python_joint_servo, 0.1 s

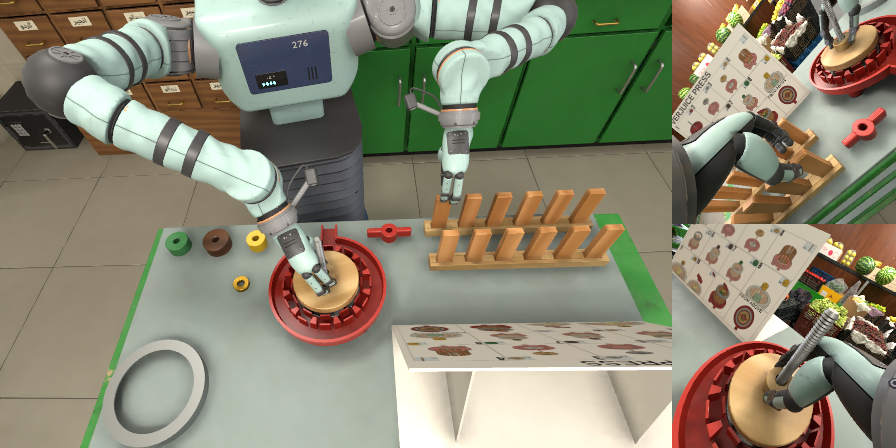R joints 117 44 -110 101 -129 41 -84, 556 9 104, -3 35 -94, 100 9 0, 30, tips 13 17 104, 20 58 105, 5 61 105. L joints 54 85 -34 134 91 -87 81, 449 250 139, 0 0 -100, -99 17 0, 25, tips 12 -21 105, 20 -58 105, 5 -58 105. Torso joints 220. Base. Camera 892 25 686, -60 2 -80, 15 98 -8
right.servo_j([2.038, 0.763, -1.921, 1.768, -2.251, 0.717, -1.463])
right.gripper.move(0.030)
right.move_thumb(0.013, 0.017, 0.104)
right.move_index(0.020, 0.058, 0.105)
right.move_middle(0.005, 0.061, 0.105)
left.servo_j([0.941, 1.487, -0.593, 2.335, 1.597, -1.514, 1.413])
left.gripper.move(0.025)
left.move_thumb(0.012, -0.021, 0.105)
left.move_index(0.020, -0.058, 0.105)
left.move_middle(0.005, -0.058, 0.105)
torso.move(0.220)
base.move(0.000, 0.000, 0.000)

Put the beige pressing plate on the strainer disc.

right.servo_j([2.041, 0.765, -1.921, 1.771, -2.250, 0.719, -1.464])
right.gripper.move(0.032)
right.move_index(0.020, 0.059, 0.105)
right.move_middle(0.005, 0.062, 0.105)
left.servo_j([0.904, 1.468, -0.607, 2.336, 1.535, -1.493, 1.413])
left.gripper.move(0.018)
left.move_thumb(0.012, -0.026, 0.105)
left.move_index(0.020, -0.054, 0.105)
left.move_middle(0.005, -0.054, 0.105)
